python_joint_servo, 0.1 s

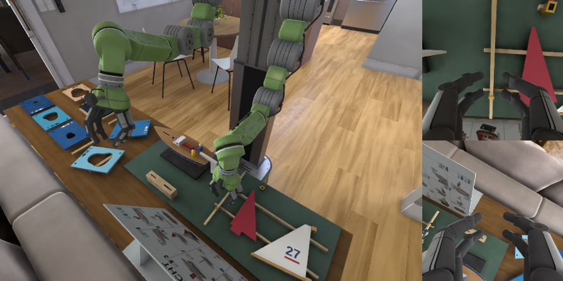R joints -14 32 54 26 148 101 -138, 735 -35 1062, 45 11 -89, 48 -87 14, 37, tips 18 -26 147, 18 27 147, -18 26 146, -18 -26 146. L joints 5 18 3 78 43 -123 -51, 537 240 785, 0 0 -100, -3 100 0, 31, tips 18 24 147, 18 -24 146, -18 -24 147, -18 24 147. Torso joints 742. Base. Camera 878 447 1452, -56 -45 -70, -62 79 -1
right.servo_j([-0.244, 0.556, 0.936, 0.458, 2.590, 1.770, -2.411])
right.gripper.move(0.037)
right.move_thumb(0.018, -0.026, 0.147)
right.move_index(0.018, 0.027, 0.147)
right.move_middle(-0.018, 0.026, 0.146)
right.move_ring(-0.018, -0.026, 0.146)
left.servo_j([0.094, 0.323, 0.051, 1.358, 0.743, -2.140, -0.897])
left.gripper.move(0.031)
left.move_thumb(0.018, 0.024, 0.147)
left.move_index(0.018, -0.024, 0.146)
left.move_middle(-0.018, -0.024, 0.147)
left.move_ring(-0.018, 0.024, 0.147)
torso.move(0.742)
base.move(0.000, 0.000, 0.000)

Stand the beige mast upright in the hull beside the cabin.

right.servo_j([-0.244, 0.556, 0.935, 0.458, 2.590, 1.769, -2.411])
right.move_middle(-0.018, 0.026, 0.147)
left.servo_j([0.094, 0.322, 0.050, 1.357, 0.740, -2.135, -0.900])
left.gripper.move(0.030)
left.move_thumb(0.018, 0.022, 0.147)
left.move_index(0.018, -0.022, 0.146)
left.move_middle(-0.018, -0.022, 0.147)
left.move_ring(-0.018, 0.022, 0.147)
